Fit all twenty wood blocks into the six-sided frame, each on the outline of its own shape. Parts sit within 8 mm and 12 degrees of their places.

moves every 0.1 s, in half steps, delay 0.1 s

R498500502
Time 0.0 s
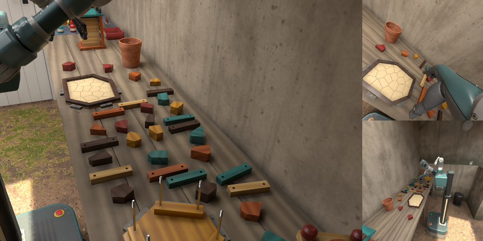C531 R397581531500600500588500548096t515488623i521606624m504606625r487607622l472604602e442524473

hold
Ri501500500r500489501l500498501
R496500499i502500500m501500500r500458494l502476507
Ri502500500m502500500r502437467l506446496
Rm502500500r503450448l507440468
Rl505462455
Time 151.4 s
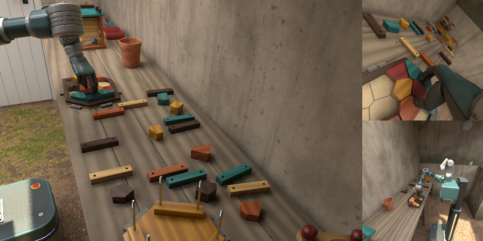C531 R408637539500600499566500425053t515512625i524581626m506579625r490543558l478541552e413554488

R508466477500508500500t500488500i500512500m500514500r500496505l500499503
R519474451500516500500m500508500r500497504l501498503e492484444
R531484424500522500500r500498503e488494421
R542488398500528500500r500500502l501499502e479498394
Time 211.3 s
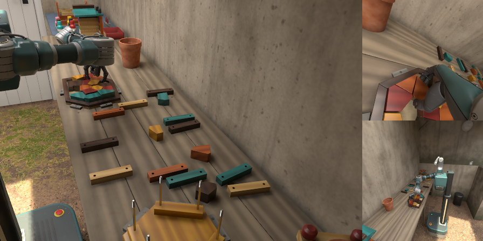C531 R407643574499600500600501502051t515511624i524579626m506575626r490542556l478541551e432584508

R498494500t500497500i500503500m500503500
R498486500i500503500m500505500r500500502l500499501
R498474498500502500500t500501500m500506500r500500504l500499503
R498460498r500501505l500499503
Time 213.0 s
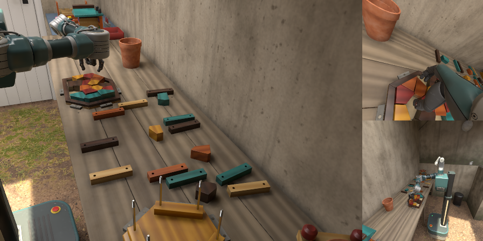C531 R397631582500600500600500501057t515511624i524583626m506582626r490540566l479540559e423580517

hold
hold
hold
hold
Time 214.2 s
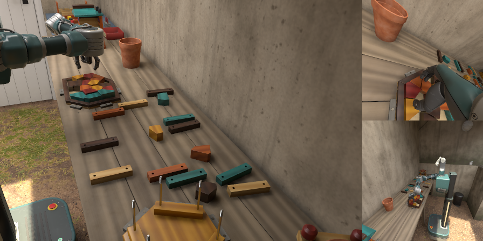C531 R396631583500600500600500501064t515508624i524586626m506586626r490540566l479540559e421580518

R539498446t500494500e547494456
R556494421e568470431
R569492403e575456414
R575490394
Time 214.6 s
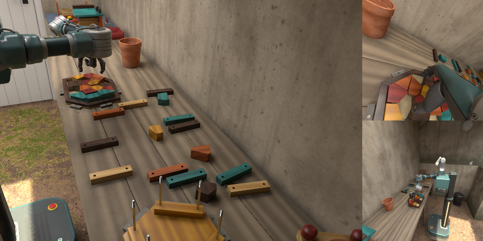C531 R407631568500600500600500501080t515499624i524594626m506594626r490540566l479540559e434575504

R575490392
R575492392
R577492392
R577492392e537436369
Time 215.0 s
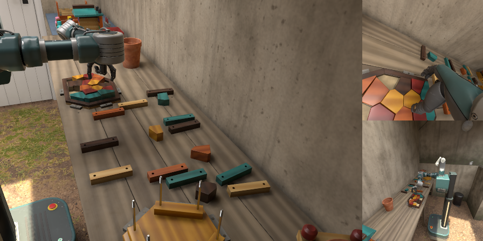C531 R424629544500600501600500501080t515499625i524594626m506594626r490540566l479540559e447573479

R577494392e523430368
R575492394498502500500e512460360
R575496394e501494354
R577496394e488498349
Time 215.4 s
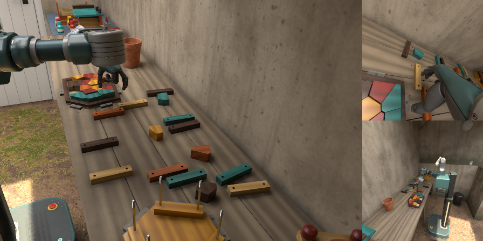C531 R440628521499600500600501501080t515499625i524594626m506594626r490540566l479540559e450563449

R577496392e474500347
R575496392e459504348
R575496392e447508358
R575498392e437514370
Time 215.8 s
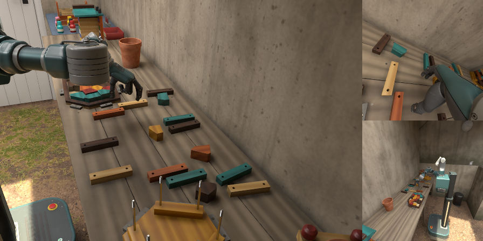C531 R456628498499600500600501501080t515499625i524594626m506594626r490540566l479540559e442564417

R577498392e430516383
R575500392e426518395
R575500392e429518413
R575502394
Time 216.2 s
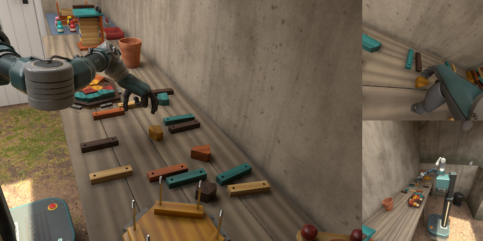C531 R473628475499600500600501501080t515499625i524594626m506594626r490540566l479540559e428567395

R575504394
R575502392
R575502392
R575504392
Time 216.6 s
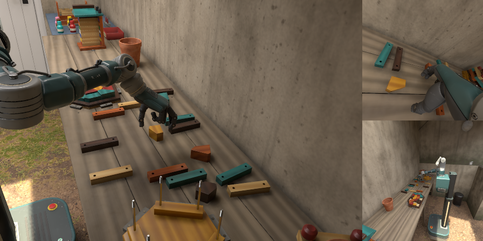C531 R489629452499600500600501501080t515499625i524594626m506594626r490540566l479540559e416571385

R575504394
R575504394498502498500
R575504394
R575504394
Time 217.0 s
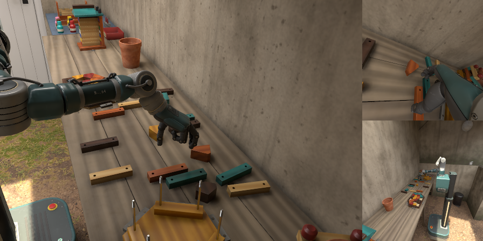C531 R503630432499600499600501500080t515499625i524594626m506594626r490540566l479540559e413571383

R573506396
R567506405
R556508417
R541512443
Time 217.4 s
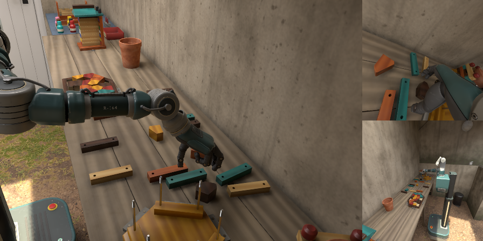C531 R520632409499600499600501500080t515499625i524594626m506594626r490540566l479540559e417571386

R523518466
R509518485
R501516496
R498508502
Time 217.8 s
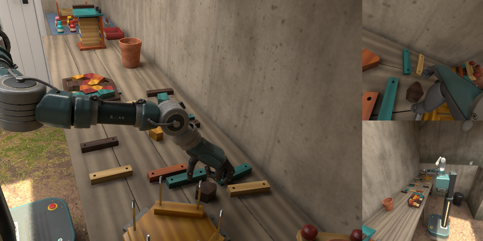C531 R524636404499600499600501500080t515499625i524594626m506594626r490540566l479540559e420572388

hold
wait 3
R495498503
R495498505
hold
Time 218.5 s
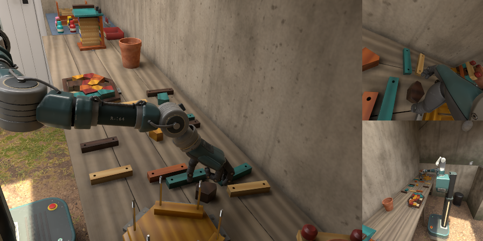C531 R524637404499600499600501500080t515499625i524594626m506594626r490540566l479540559e420572388

hold
hold
R498502502500504500500t500504500i500497500m500496500
R497508504500508500500
R497516504500512500500t500504500i500497500m500496500
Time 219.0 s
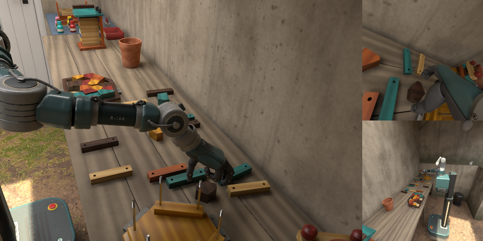C531 R524637404499600499600501498076t515501625i524593626m506592626r490540566l479540559e420572388

R498520502500510500500t500504500i500497500m500495500
R498518502500506500500t500504500i500497500
R498514502t500504500i500497500m500495500
Rt500504500i500496500m500495500
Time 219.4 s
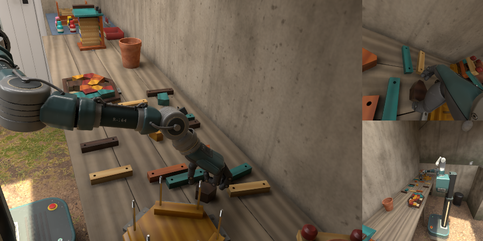C531 R524641404499600499600501492067t515506625i524589626m506587626r490540566l479540559e421573389

Rt500504500i500496500m500495500
R496498501t500504500i500496500m500494500
Rt500504500i500496500m500495500
Rt500504500i500496500m500494500
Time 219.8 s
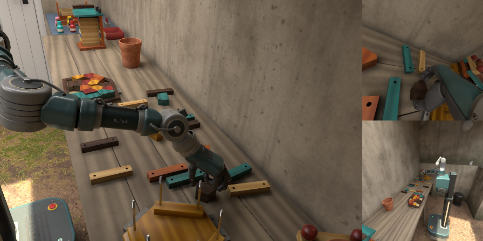C531 R524642404499600499600501492057t515510625i524584626m506581626r490540566l479540559e421573389

Rt500499500i500496500m500500499
Ri500495500
Ri500495500
Rt500504500i499499500m500497500
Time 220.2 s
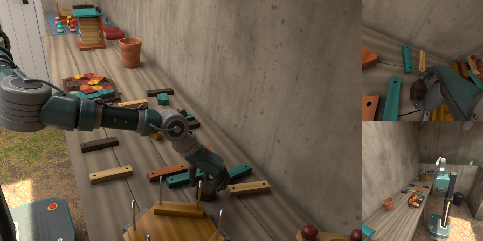C531 R524642404499600499600501492055t515509625i524580626m506580625r490540566l479540559e421573389

Rt501510499i499499499m500494499r500500498l500500499
Rt501513499i499497499m500494499r500500497l500500497
Rt501510499r500500497
Rt500510499i500493499m500494499r500500497l501500498
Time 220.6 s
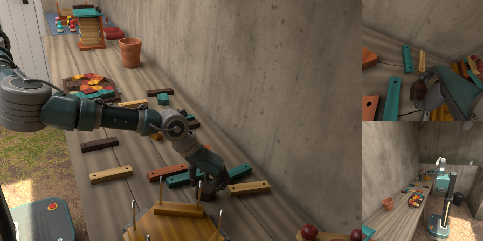C531 R524642404499600499600501492052t515512624i523580625m506577625r490540564l479540557e421573389

R498496502r500500497l501501498
R496484501r500500497l501501498
R495470503i499495500r500500497l500500498
R490452510500494500500t500511499r500501497l500500498
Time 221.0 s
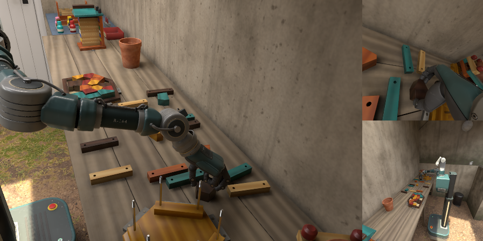C531 R524641404499600499600501492051t515512624i524579625m506576625r490540560l479540554e421573389

R484440521500486500500
R469440545500474500500r500501498l500501498
R456448571500460500500
R442466591500452500500
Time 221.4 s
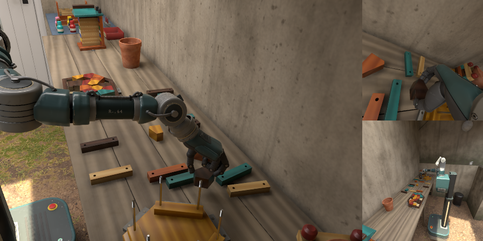C531 R520629411499600499600501506051t515512624i524580625m506577625r490541557l479541552e416571385

R434482604502448500500r499501499l500501499
R430490611502446500500
R430492613500446500500
R428492613500446500500r500501499
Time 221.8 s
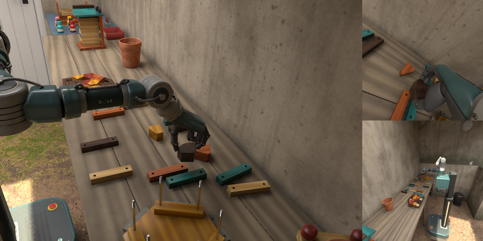C531 R507625433500600499590501543051t515512624i524580625m506577625r490542556l478542551e413571383

R426492612502446500500
R426492612502446502500
R424494612500446502500
R424496612500446500500
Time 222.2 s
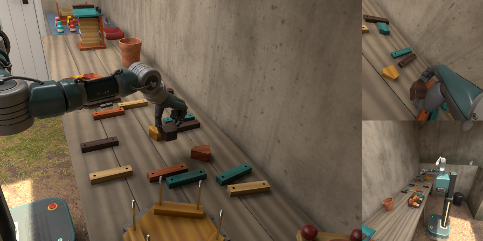C531 R492624456499600499567501574051t515512624i524580625m506577625r490543556l478542551e416571385

R422494610502446500500
R423496608502446502500
R421496605500448500500
R419498605500448500500
